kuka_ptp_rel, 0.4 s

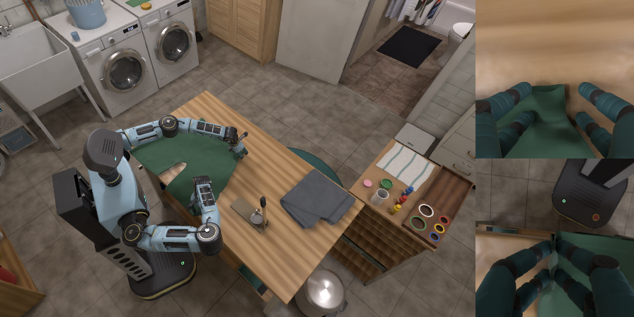R joints 103 37 -113 121 102 -78 -38, 332 -113 28, -19 -7 -98, -45 90 3, 0, tips 18 -8 132, 19 8 133, -19 5 133, -19 -10 133. L joints 90 8 -107 41 -92 66 -40, 681 124 22, 30 8 -95, 23 -97 -1, 48, tips 19 32 131, 19 -32 131, -19 -32 131, -19 32 131. Torso joints 669. Base. Camera 241 -724 1334, 26 51 -82, 90 -44 1

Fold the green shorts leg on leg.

L: PTP_REL {A1 -0.01, A2 -0.03, A3 0.00, A4 -0.05, A5 0.01, A6 0.00, A7 -0.02}
L: GRIP(35.9)
L: SET_thumb({thumb_x 0.0, thumb_y -7.3, thumb_z -0.4})
L: SET_index({index_x 0.0, index_y 6.8, index_z 0.0})
L: SET_middle({middle_x 0.0, middle_y 5.6, middle_z 0.0})
L: SET_ring({ring_x 0.0, ring_y -6.8, ring_z 0.0})
